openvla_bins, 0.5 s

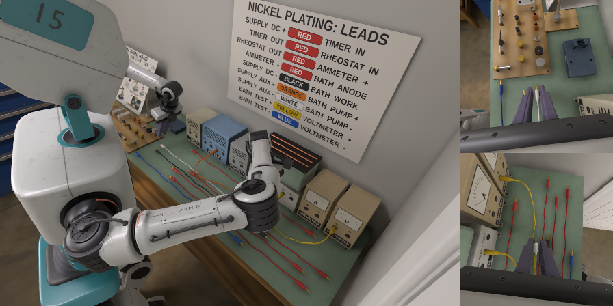R 139 197 884, 19 90 39, -70 41 -59, 16. L -308 -93 1189, -36 54 76, 65 -44 62, 17. Base. Camera 778, 7 -78 -63

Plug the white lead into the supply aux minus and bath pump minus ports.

142 163 130 130 108 111 0 129 141 133 127 134 129 33 128 128 128
